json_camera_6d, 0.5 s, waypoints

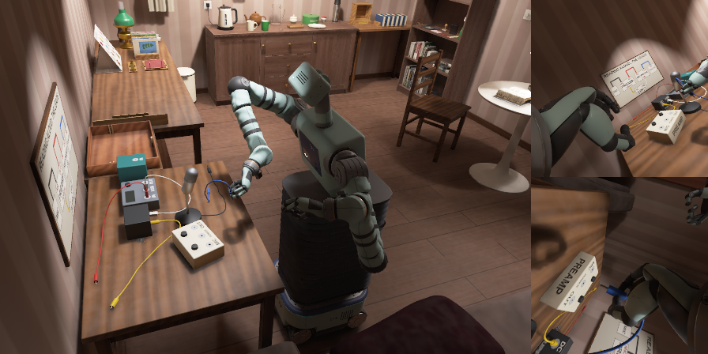R -135 64 1404, -85 52 4, 26 50 -83, 1, tips 15 31 89, 15 50 91, 6 38 53. L 72 112 1171, -62 45 64, 78 47 42, 15, tips 14 -20 91, 14 -59 92, 5 -37 62. Base. Camera 998, 4 -83 -55
{"right": {"position": [-0.135, 0.064, 1.404], "rotation": [0.454, 0.695, 0.558, 0.260, 0.496, -0.829], "gripper": 0.001, "thumb": [0.015, 0.031, 0.089], "index": [0.015, 0.050, 0.091], "middle": [0.006, 0.038, 0.053]}, "left": {"position": [0.072, 0.112, 1.171], "rotation": [0.109, -0.757, 0.645, 0.777, 0.469, 0.420], "gripper": 0.015, "thumb": [0.014, -0.020, 0.091], "index": [0.014, -0.059, 0.092], "middle": [0.005, -0.037, 0.062]}, "base": [0.000, 0.000, 0.000]}

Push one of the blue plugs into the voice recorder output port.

{"right": {"position": [-0.184, -0.007, 1.489], "rotation": [0.449, 0.691, 0.566, 0.263, 0.504, -0.823], "gripper": 0.000, "thumb": [0.017, 0.047, 0.079], "index": [0.019, 0.035, 0.081], "middle": [0.006, 0.038, 0.053]}, "left": {"position": [0.071, 0.111, 1.172], "rotation": [0.099, -0.754, 0.649, 0.777, 0.466, 0.423], "gripper": 0.015, "thumb": [0.013, -0.019, 0.091], "index": [0.014, -0.059, 0.092], "middle": [0.005, -0.037, 0.062]}, "base": [0.000, 0.000, 0.000]}
